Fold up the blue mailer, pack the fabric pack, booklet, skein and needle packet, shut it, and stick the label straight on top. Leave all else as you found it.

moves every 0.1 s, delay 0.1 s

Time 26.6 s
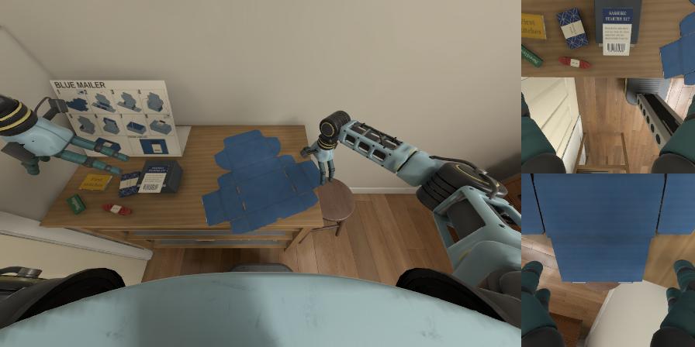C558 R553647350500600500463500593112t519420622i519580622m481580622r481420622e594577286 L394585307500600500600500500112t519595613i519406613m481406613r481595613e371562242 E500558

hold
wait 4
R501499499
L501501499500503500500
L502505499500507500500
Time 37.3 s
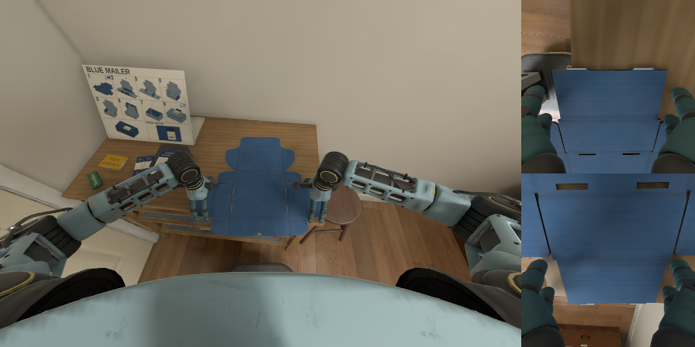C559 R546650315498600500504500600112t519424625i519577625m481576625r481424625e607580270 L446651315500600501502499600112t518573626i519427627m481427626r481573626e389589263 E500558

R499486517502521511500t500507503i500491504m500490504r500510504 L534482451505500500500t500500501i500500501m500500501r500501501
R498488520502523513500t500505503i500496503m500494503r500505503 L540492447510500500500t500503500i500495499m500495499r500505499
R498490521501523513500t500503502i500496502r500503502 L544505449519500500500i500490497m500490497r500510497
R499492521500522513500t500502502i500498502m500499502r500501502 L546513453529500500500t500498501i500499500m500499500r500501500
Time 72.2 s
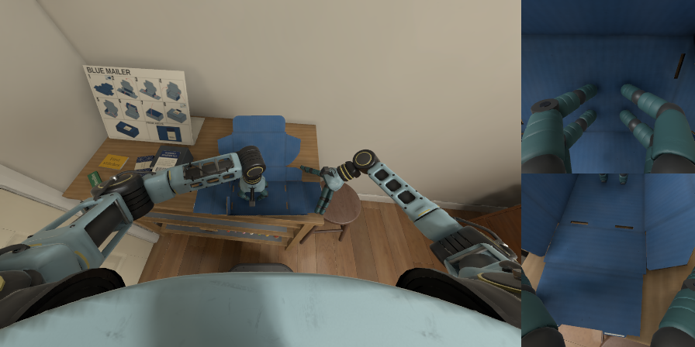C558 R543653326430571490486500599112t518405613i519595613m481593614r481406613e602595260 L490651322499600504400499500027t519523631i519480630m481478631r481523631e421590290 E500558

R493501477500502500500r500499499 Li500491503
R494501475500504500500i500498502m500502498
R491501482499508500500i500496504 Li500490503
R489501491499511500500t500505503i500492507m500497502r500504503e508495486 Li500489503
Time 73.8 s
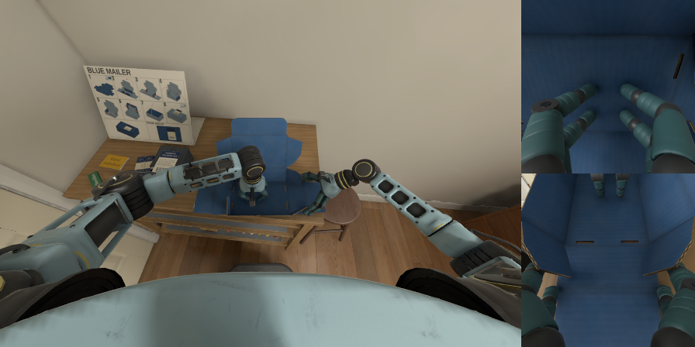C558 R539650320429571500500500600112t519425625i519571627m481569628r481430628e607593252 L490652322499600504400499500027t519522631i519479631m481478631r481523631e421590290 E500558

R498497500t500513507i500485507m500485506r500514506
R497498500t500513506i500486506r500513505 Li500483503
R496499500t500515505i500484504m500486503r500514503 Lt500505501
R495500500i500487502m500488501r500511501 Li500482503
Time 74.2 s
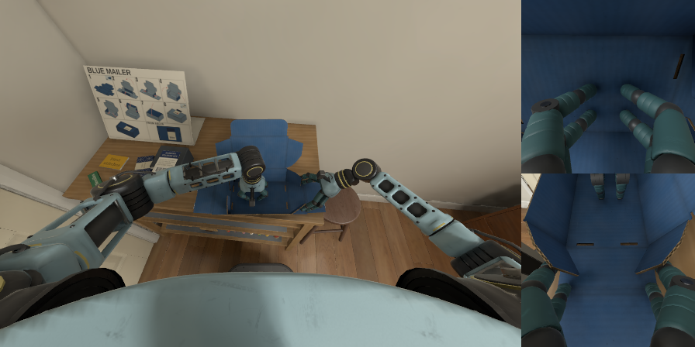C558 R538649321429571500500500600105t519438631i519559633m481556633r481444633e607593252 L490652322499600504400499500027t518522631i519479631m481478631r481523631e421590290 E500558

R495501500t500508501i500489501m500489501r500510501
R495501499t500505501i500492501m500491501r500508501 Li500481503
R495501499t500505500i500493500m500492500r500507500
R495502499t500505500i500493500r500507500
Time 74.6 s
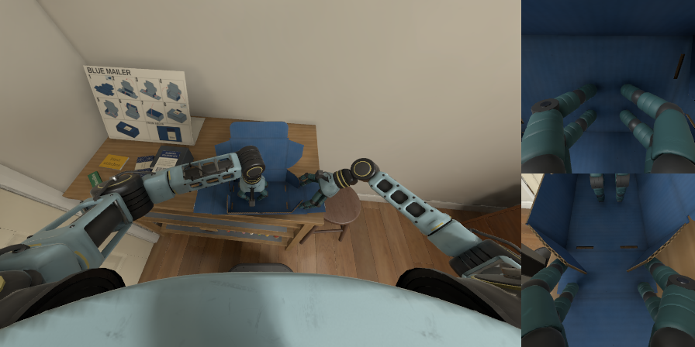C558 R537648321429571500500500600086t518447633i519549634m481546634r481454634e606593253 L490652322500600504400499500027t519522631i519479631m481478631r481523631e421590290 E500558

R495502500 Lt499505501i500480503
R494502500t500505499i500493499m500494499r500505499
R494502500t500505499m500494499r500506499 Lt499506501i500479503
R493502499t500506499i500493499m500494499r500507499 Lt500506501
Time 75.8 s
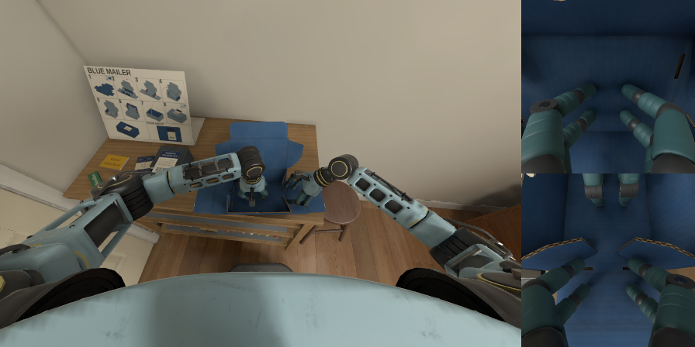C558 R524649321448585500500500600049t518465630i519531630m481531630r481469630e600596261 L490652322500600504400500500030t518523631i519477631m481478631r481523631e420590290 E500558

R481505500500500488500t500496501i500506501m500506501r500494501
R489504500500500494500i500506500m500506501r500494501
Rt500497500r500494501 Lt500505501i500478502
Ri500504500m500505501 Li500478502
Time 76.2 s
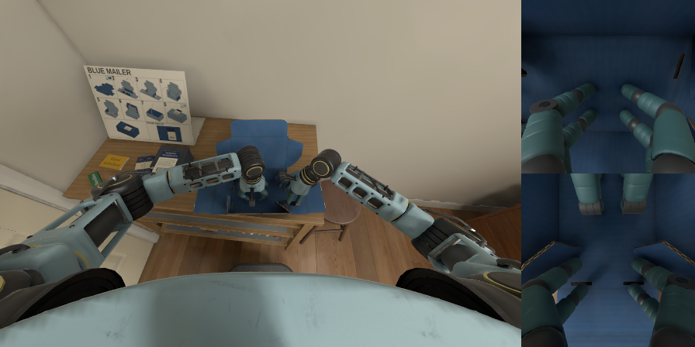C558 R520650321459591500500500600058t518462631i519536631m481534630r481466630e596597266 L490652322500600504400500501030t518523631i519477631m481478631r481523631e421590290 E500558

Ri500504500m500506501r500494501
Rt500498500
hold
hold
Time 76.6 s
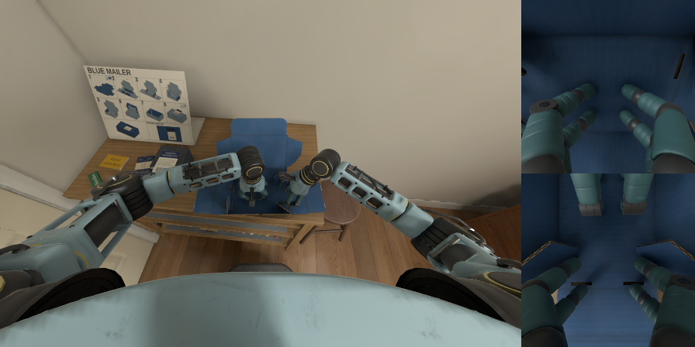C558 R520650321459591500500500600061t518461631i519538631m481535631r481466631e596597266 L490652322500600504400500501030t518523631i519477631m481478631r481523631e421590290 E500558

R497504500500500500500
R491505499500500495500
R485505499500500490500r500494500
R482506499500500489500t500498500i500503500m500506500r500493500 Lt501504501
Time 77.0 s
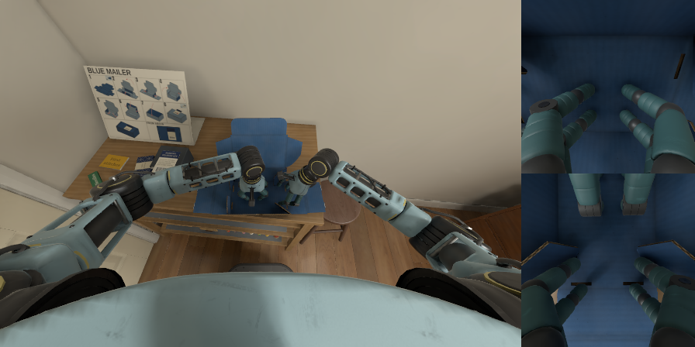C558 R518650321464593500500500600062t518460631i519539631m481538631r481463631e593598268 L490652322500600504400500501031t518523631i519477631m481478631r481523631e420590290 E500558

R485505500500500490500t500497500i500504500m500505500r500494500
R487505500500500493500t500491500i500510500m500511500r500489500 Li500479502
R490505500t500495500i500506500m500507501r500494501
R493505500500500498500t500488500i500513500m500515501r500486501 Lt500504501
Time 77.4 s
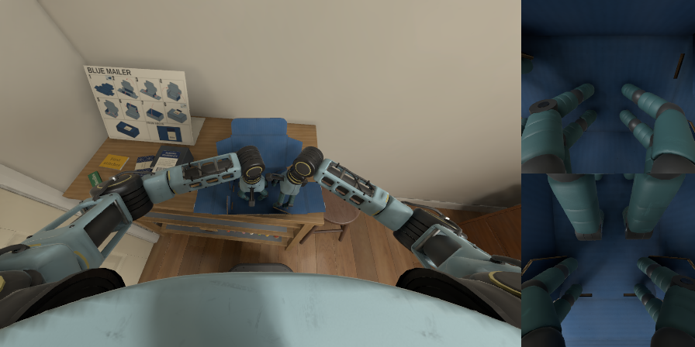C558 R515650321474597500500499600074t518454631i519545631m481544631r481456630e588599272 L491652322500600504400500501031t519523631i519476631m481478631r481523631e421590290 E500558

R495505499t500489500i500513500m500514500r500486501 Li500480502
Rt500489499i500513499m500513499r500486500
Rm500508499r500489499 Li500481502
Rt500497499i500503499m500500501r500495499
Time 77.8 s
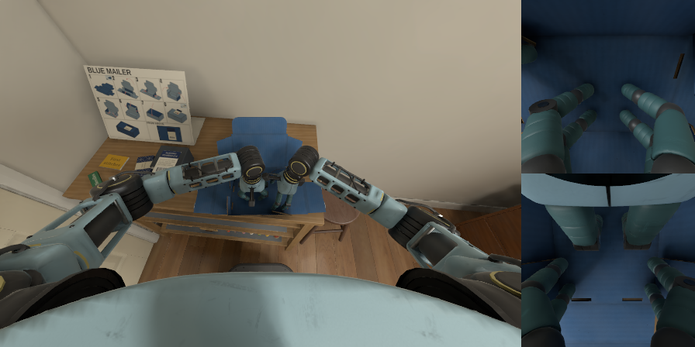C558 R514651321475597499499501600096t518443631i519556631m481557631r481447632e587599273 L491652322500600504400500501031t519523631i519476631m481478631r481523631e421590290 E500558

Rt500505501i500492501m500491502r500506501
Rt500510502i500485502m500484502r500515502 Li500482502
Rt500511502i500483502m500481502r500518502
Rt500508501
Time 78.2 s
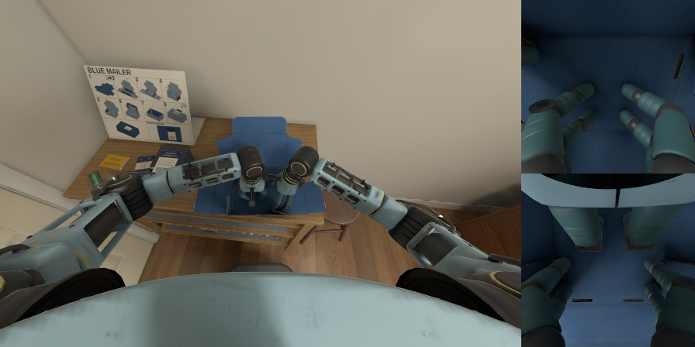C558 R513651321475597500500500600081t518450632i519547632m481554631r481446631e587599273 L491652322500600504400500501031t519523631i519476631m481478631r481523631e421590290 E500558

Rt500504500i500495500m500487501r500513501 Lt499504501
Rt500499499i500502499m500493500r500507500 Li500483502
R502505500500500502500t500497499i500505499m500496500r500505500
R511504500499500509500t500495499i500508499m500498500r500502500
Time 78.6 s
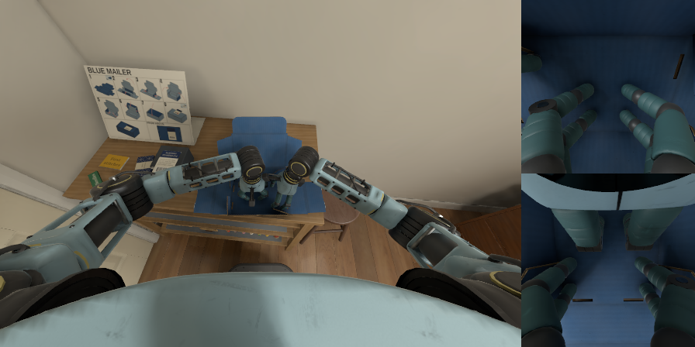C558 R513650321474597500500499600070t518454632i519541632m481549632r481451631e587599273 L491652322500600504400500500031t519523631i519475631m481478631r481523631e421590290 E500558

R522502500499500516500t500494499i500510499m500502500r500498500 Li500484503
R533501500499500523500t500491499i500513499m500507500r500494500
R539500500499500526500t500492500i500512499m500508500r500493500 Li500485503
R542500501499501527500t500493500i500510499m500507500r500493500
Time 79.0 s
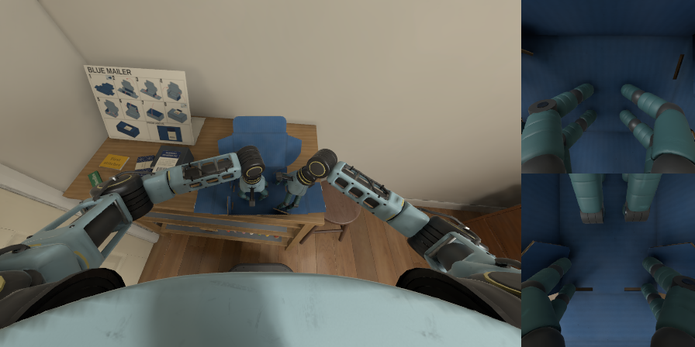C558 R522650320453588500499500600090t518446631i519552631m481554631r481446631e598597263 L491652322500600504400500500031t519523631i519476631m481478631r481523631e421590290 E500558

R542498501500500525500t500499500i500501500m500501500r500499500 Li500485503
R536487502504496519500t500506500i500492501m500492501r500508501
R529476502509491512500t500511500i500484501m500485501r500515501
R524474501515484507500t500511501i500483501m500483501r500517501
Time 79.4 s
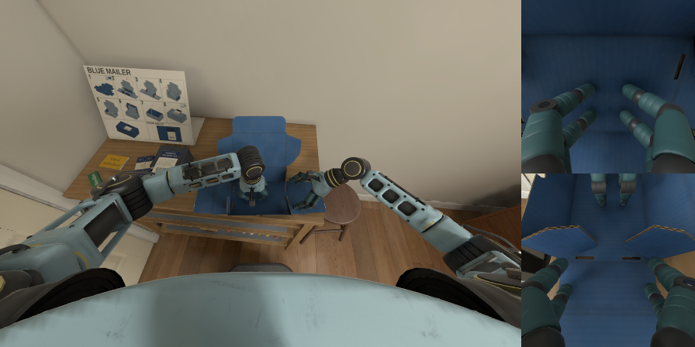C558 R534645321433574501495495600083t518449631i519549632m481551632r481450632e607592254 L491651322500600504400500500031t519524631i519477631m481478631r481523631e420590290 E500558

R523480500519479505500t500503500i500499499m500499499r500501499 Li500485503
R522487500522477505500i500503499m500503499r500496499 Lt500502501
R521492501523476506500t500503499i500497499m500498499r500502499
R520494501524477506500t500503499i500497499m500497499r500503499
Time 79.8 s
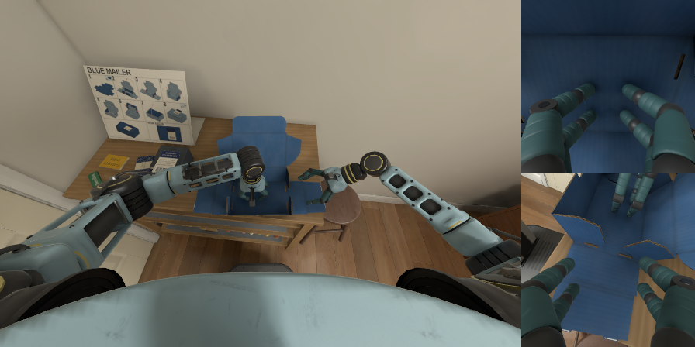C558 R542639321428569500471469591074t518454631i519544631m481546631r481454631e611588251 L491652322500600504400500500031t519524631i519476631m481478631r481523631e421590290 E500558

R520496500525477506500t500504500i500496500m500496500
R521497500525478506500t500505500i500496500m500495500r500505500
R522499500526478506500t500505500i500495500m500495500r500505500
R523501500526478505500t500505500i500495500m500495500r500505500
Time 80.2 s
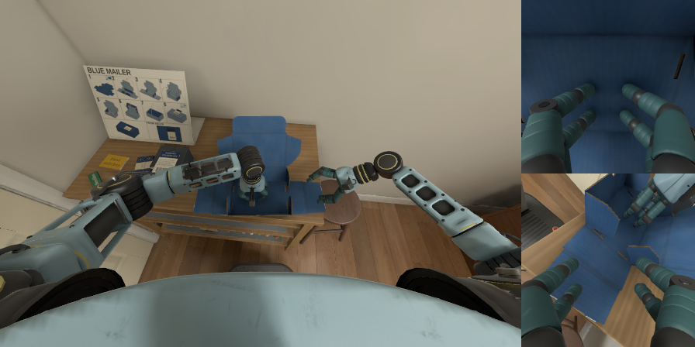C558 R549638321423564500452442566062t518460631i519539631m481540631r481460631e612587248 L491652322500600504400500500031t519524631i519476631m481478631r481523631e421590290 E500558

R523504500526479505500t500505500i500495500m500490500r500505500 Lt499501501
R522508500527479505500t500505500i500495500m500495500r500505500 Li500486503
R520512500527480505500t500505500i500495500m500495500r500505500
R516517500527480505500t500505500i500496500m500497500r500505500
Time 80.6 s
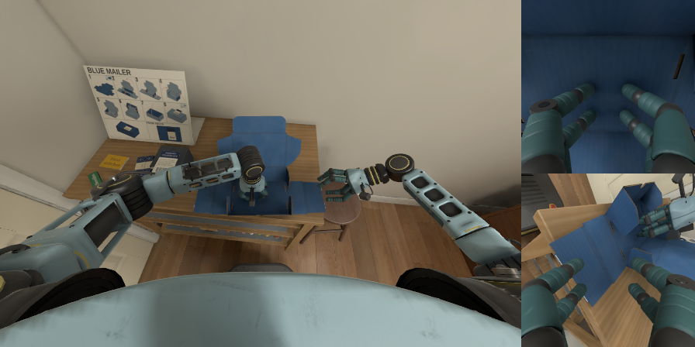C558 R557639321419559500445424534053t518465631i519534631m481534631r481465631e611588247 L491651322500600504400500500031t519523631i519476631m481478631r481523631e421590290 E500558

R510519500526482505500t500503500i500496500m500495500r500504500
R504515500518488504500t500506499i500490498m500489498r500510498 Li500487502
R501508500509494501500t500502500i500497500m500497500r500503500
Rt500500501i500502500m500502500r500499500
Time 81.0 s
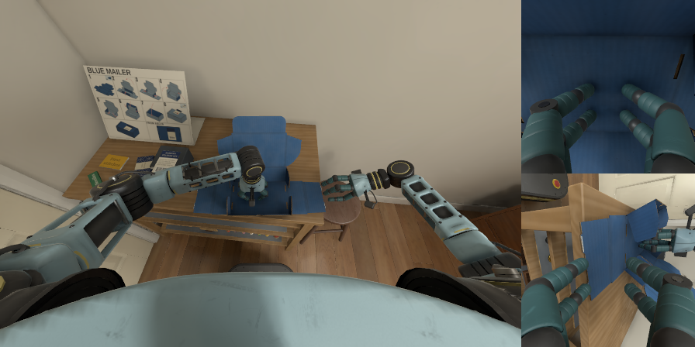C558 R560645320416554500446416501040t518471631i519527630m481527631r481472630e608593248 L490651322500600504400500500031t519524631i519476631m481478631r481523631e420590290 E500558

Rt500498501 Lt500501500
R500500500500500500500t500499500
hold
Li500488502
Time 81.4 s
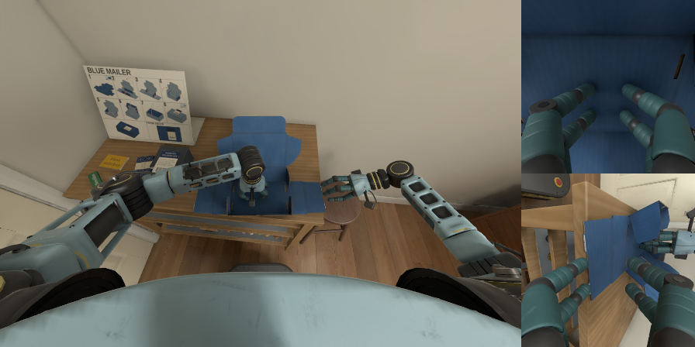C558 R560645321416554500446416500045t518470631i519530631m481530631r481470631e608593248 L491652322500600504400500500031t519524631i519476631m481478631r481523631e421590290 E500558

R499501500
R497505500 Lt499500500i500488503
R494509501
R491509501e498502503
R490505500e499501502
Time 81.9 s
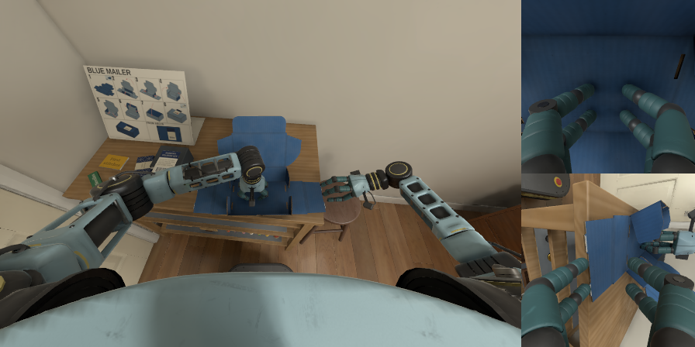C558 R559647321416554500446416500045t518470631i519530631m481530631r481469631e607594248 L491652322500600504400500500031t518524631i519476631m481478631r481523631e420590290 E500558

R490502500 Li500488503
R490499500 Lt500499501
R492496500
R492493500 Li500488503
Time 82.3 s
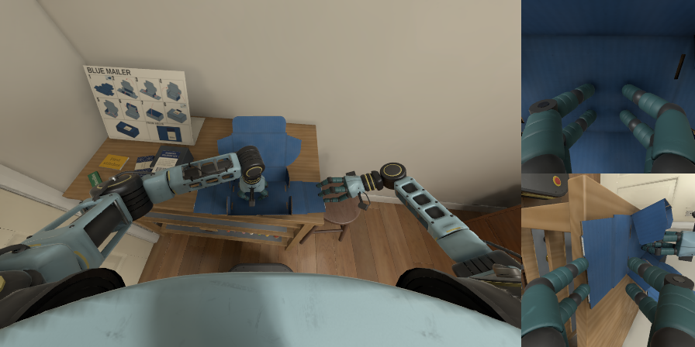C558 R556648321416554500446416500045t518469631i519530631m481530631r481468631e606594249 L490652322500600504400500500031t518524631i519477631m481478631r481523631e420590290 E500558

R492489500r500503501
R492486500i500499500m500499500r500503500 Li500488503
R491483500t500506499i500493499m500493499r500509499 Lt500498500
R489482500t500509499i500490498m500490498r500513498
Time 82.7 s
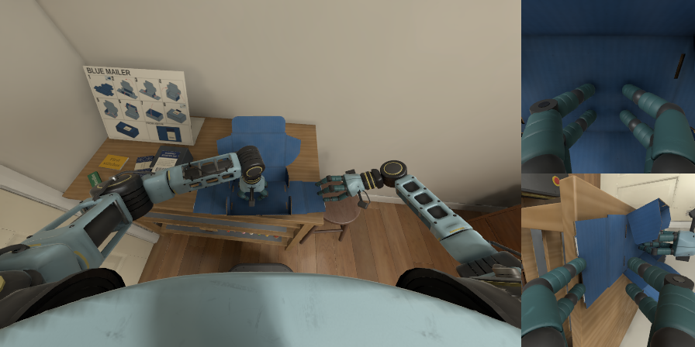C558 R555645321417555500445417500048t518466631i519530631m481530631r481463631e607593248 L490651322499600504400499500031t518524631i519477631m481478631r481523631e420590290 E500558

R486481500t500510499i500490498m500490498r500513498
R483482500t500508499i500492498m500492498r500511498
R481484500t500502500i500499500m500499500r500503500
R479487500t500498501i500503501m500503501r500498501 Lt500497500
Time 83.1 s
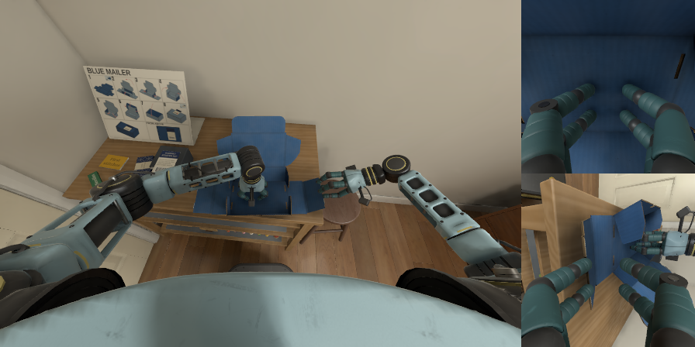C558 R551637321417555500445417500027t518476629i519519629m481519629r481476629e609591248 L490652322500600504400500501031t519524631i519477631m481478631r481523631e420590290 E500558

R479489500t500495501i500506501m500506501r500495501 Li500489503
R482492500i500506501m500506501r500494501
R501493500t500495501i500505501m500505501r500493501
R523496500i500504501m500504501
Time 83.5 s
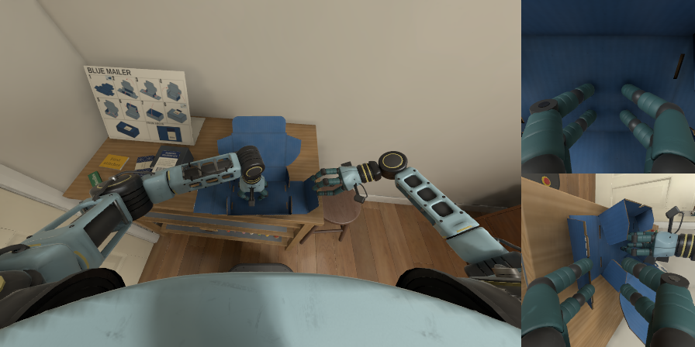C558 R546633321416555500445416500035t518474630i519525630m481525630r481474630e609591248 L490651322500600504400500501031t519523631i519476631m481478631r481523631e420590290 E500558

R538509500r500498501
R538523500t500502500i500499500m500499500 Li500490502
R526535500t500499501i500503501m500503501r500500501
R512538500m500503500 Li500491502
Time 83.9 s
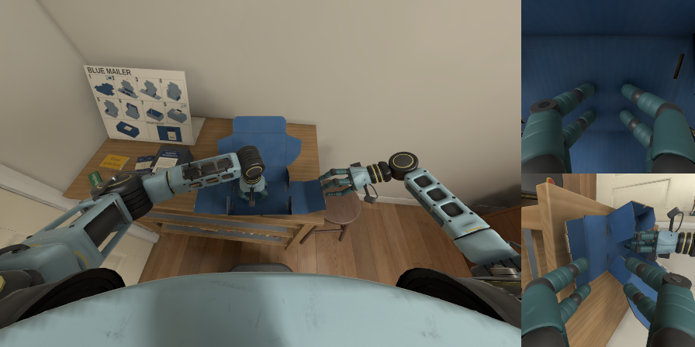C558 R556636321416554500446416500040t518471631i519527631m481527631r481470631e610590247 L491651322500600504400500501031t519523631i519476632m481478631r481523631e420590290 E500558

R497530500500500500500
R488519500500500501500t500499500i500502500m500502500
R481509500
R478502500e497503501 Lt500498499i500492502
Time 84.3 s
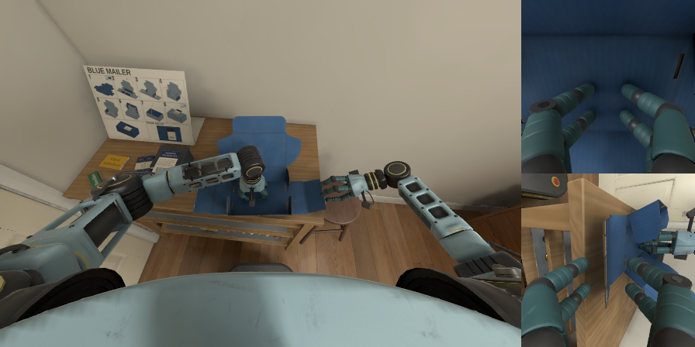C558 R557647321415553500447415500044t518469631i519530631m481530631r481469631e606595248 L490651322500600504400500501031t519523631i519476631m481478631r481523631e421590290 E500558

R481493499500500502500r500499500
R481485499500500505500t500503500
R479474499500500508500t501507500 Lt500498500
R476464499500500510500t501514500
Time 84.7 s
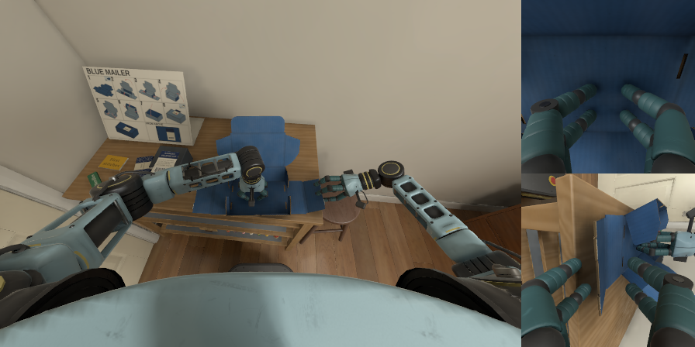C558 R552644321415552499448415500059t518455631i519531631m481530631r481470631e605594248 L490652322499600504400499501028t519523631i519479630m481478631r481523631e419590290 E500558

R470456499500500511500t500520500 Li500488503
R469456500500500510500
R464460500500500509500t500501500 Lt500501501i500491503
R457466500500500508500 Lt500502501
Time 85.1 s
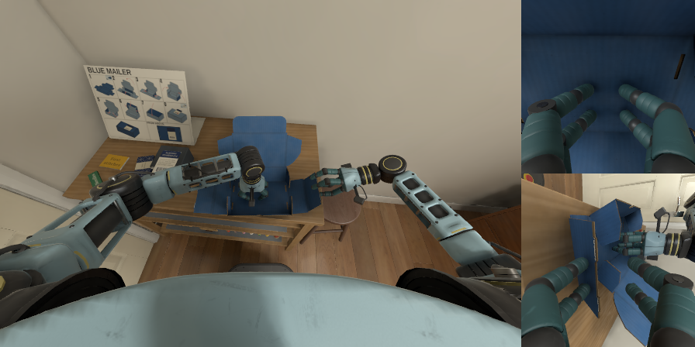C558 R545631321410544499456410500044t519470631i519531631m481530631r481469631e608594247 L491652322501600504400501500028t518520630i519476631m481478631r481523631e421590290 E500558

R447475499500500504500e492507509 Lt500503501
R440484499500500499500
R442495498500500494500 Lt500503501
R450505499500500491500t500499500 Li500490504
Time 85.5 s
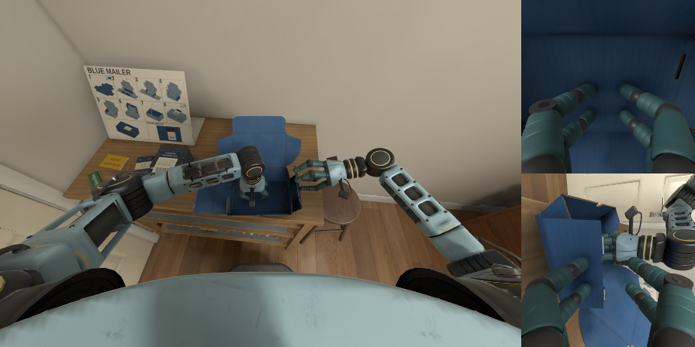C558 R527621321408540499460408500044t519470631i519531631m481530631r481469631e604596250 L491652322500600504400500500028t518521631i519477631m481478631r481523631e420590290 E500558

R462514499500501490500 Lt500503501
R475514500500501490500 Lt500504501
R498497500500500495500 Li500490503
R520476500500500500500r500499500 Lt500504501
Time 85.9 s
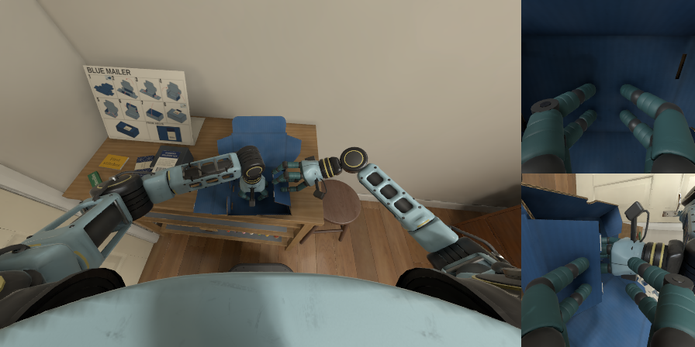C558 R512625321414551500449414500044t519470631i519531631m481530631r481471631e600598256 L491651322501600504400501500028t519522631i519478631m481478631r481523631e420590290 E500558

R542468500500500504500 Li500489503
R556473500500500505500r500499500
R566487501500500506500 Lt500504501
R571501501500499506500
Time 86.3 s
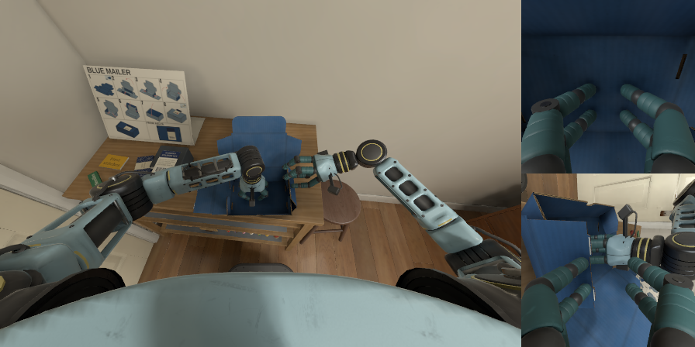C558 R527615321412548500452412500045t519469631i519531631m481530631r481470631e609591250 L491651322501600504400501500028t518522631i519478631m481478631r481523631e420590290 E500558

R571518501500499505500 Lt500505501
R566532502501501504500 Li500488502
R555547508504509503500e498505487
R541556514507516503500e492513485
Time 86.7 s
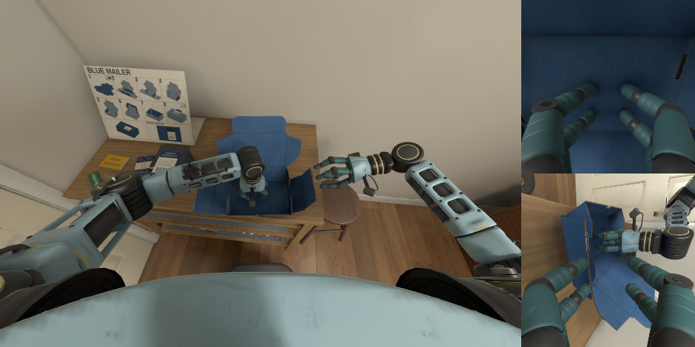C558 R551622321409542501458409500045t519469631i519531631m481530631r481470631e611590245 L491651322501600504400501500028t519522631i519478631m481478631r481523631e420590290 E500558

R524555515508519501500
R511545513507516500500 Li500488503
R503527508505510499500 Lt500505502
R501513504 Li500487503
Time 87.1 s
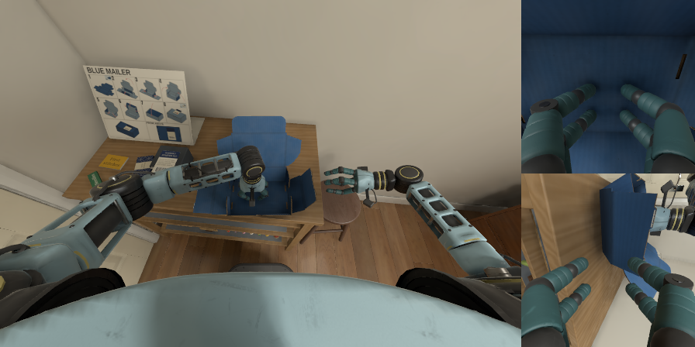C558 R559639327410538522460408500045t519469631i519531631m481530631r481470631e606595241 L491651322500600504400500500028t519522631i519478631m481478631r481523631e420590290 E500558

Lt500506502
R499501500500501499500
R499500500
hold
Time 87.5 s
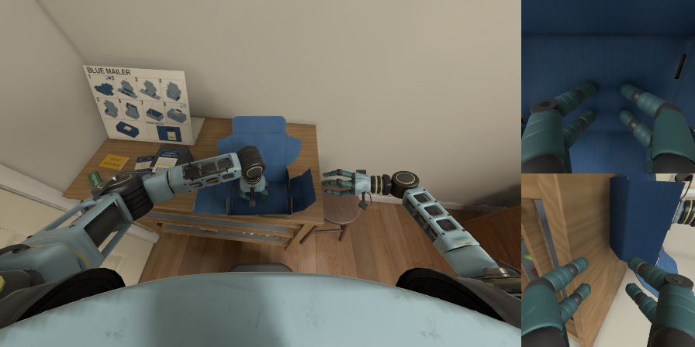C558 R560641327411539525460409499045t519469631i519531631m481530631r481470631e606596241 L491651322500600504400500500028t519522631i519477631m481478631r481523631e420590290 E500558

L497506499t500509501i500485502m500498500r500502500
L496490498
L495470498t500511501i500483502m500496500r500503500
L495452497t500503500i500491501
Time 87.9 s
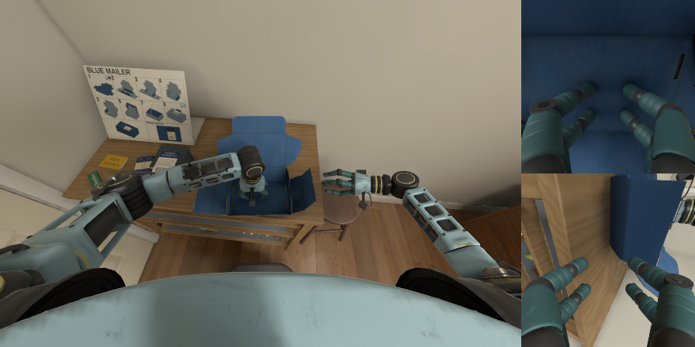C558 R560641327412539525459409500045t519469631i519531631m481530631r481470631e606595240 L490650321499600504400499500045t519529632i519468633m481476631r481525631e419589290 E500558

L492446496t500499499i500503499m500496500r500503500
L480452495t500496499i500508498
L467462498t500496499i500503498m500499500r500501500
L455481506497499500500i500506499m500501500
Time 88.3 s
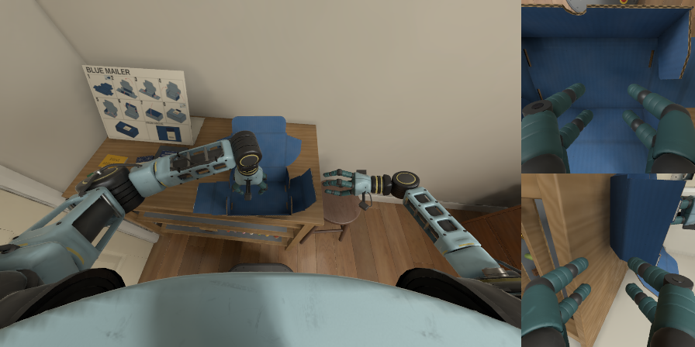C558 R560641327412539525459409500045t519469631i519531631m481530631r481470631e606595240 L487634320500600506400500500047t519530631i519467632m481472631r481527631e415585291 E500558

L452499513495499500500t500497499i500506499m500506499r500494499
L462516514495499500500t500498500i500505500m500502500r500498500
L476527509t500498500i500503499m500503499r500496499
L489534504498500501500t500495499i500507498m500507498r500492498
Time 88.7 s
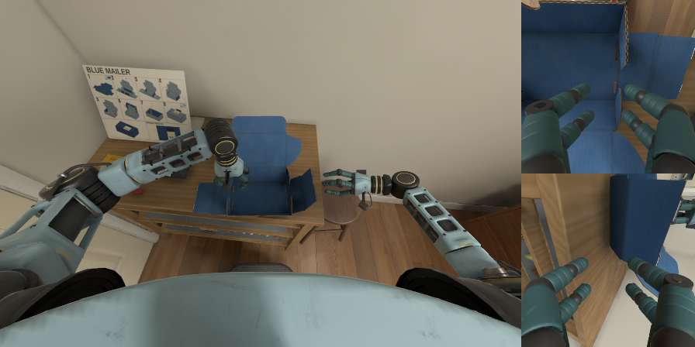C558 R560641327412539525459409500045t519469631i519531631m481530631r481470631e607595240 L472632324500600501400500499036t519526631i519473631m481475631r481524631e405582287 E500558

L495536500t500499500i500503500m500502500r500498500
L498526499t500497499i500507499m500506499r500494499
Lt500501501i500499501m500497501r500504501
Lm500497501
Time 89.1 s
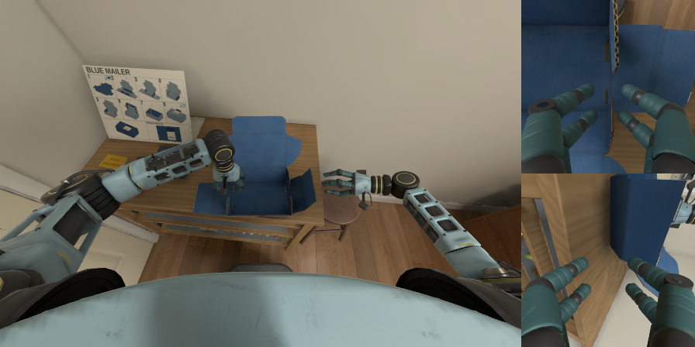C558 R560641327412539525459409500045t519469631i519531631m481530631r481470631e606595240 L470643325499600499400499499029t519523630i519478630m481479630r481520630e405585285 E500558

Lt500497501i500503501m500502501r500497501
Lm500503501r500496501
Lt500495500m500504500
Lt500495500i500505500m500504500r500495500
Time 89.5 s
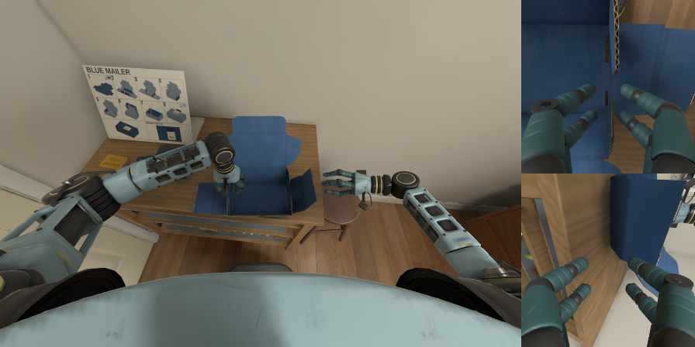C558 R560641327412539525459409500045t519469631i519531631m481530631r481470631e606595240 L470644325499600500400499499024t519520631i519480631m481480631r481519631e405585285 E500558

Lt500495500i500505500m500505500r500494500
Lt500495500i500505500r500494500
Lt500495500i500505500m500504500r500495500
Lt500495500i500505500m500505500r500494500
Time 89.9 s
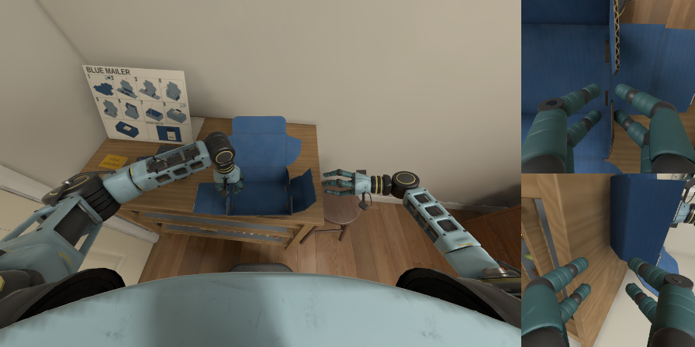C558 R560641327412539525459409500045t519469631i519531631m481530631r481470631e606595240 L470644325499600500400499499012t519514631i519486631m481485631r481513631e405585285 E500558

Lt500495500i500505500r500494500
Lt500495500i500505500m500505500r500494500
Lt500495500i500505500m500505500r500495500
Lt500495500i500505500m500505500
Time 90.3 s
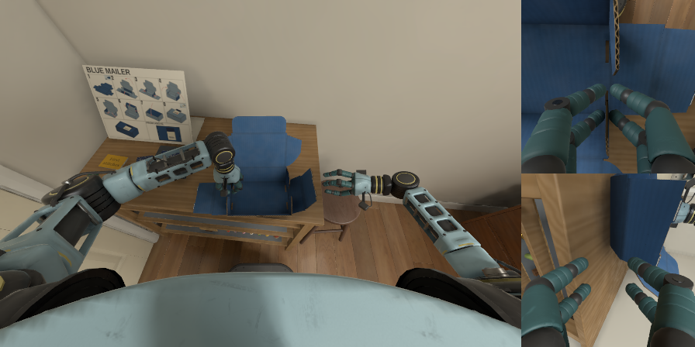C558 R560641327412539525459409500045t519469631i519531631m481530631r481470631e606595240 L470644325499600500400499499002t519509631i519491631m481489631r481508632e405585285 E500558

Lt500499499i500502499m500503499r500496498
Lt500496497i500507496m500507496r500491495
Lt500498498i500504497m500504497r500494496
Li500503498m500504498r500494497
Lr500495498
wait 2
